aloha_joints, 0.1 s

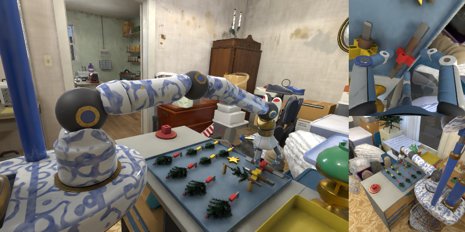R joints -1 76 -38 45 47 56 -30, 741 -136 52, 23 -1 -97, 97 1 23, 66, tips 0 -41 147, 35 20 147, -35 20 147. Torso joints 577. Base. Camera 7 -445 456, 56 77 -29, 82 -58 5
[-0.023, 1.329, -0.668, 0.783, 0.817, 0.984, -0.525, 0.46, 0.000, -0.041, 0.147, 0.035, 0.020, 0.147, -0.035, 0.020, 0.147, 0.577, 0.000, 0.000, 0.000]

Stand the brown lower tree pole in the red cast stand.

[-0.009, 1.368, -0.662, 0.738, 0.817, 0.976, -0.512, 0.46, 0.000, -0.041, 0.147, 0.036, 0.020, 0.147, -0.036, 0.020, 0.147, 0.577, 0.000, 0.000, 0.000]
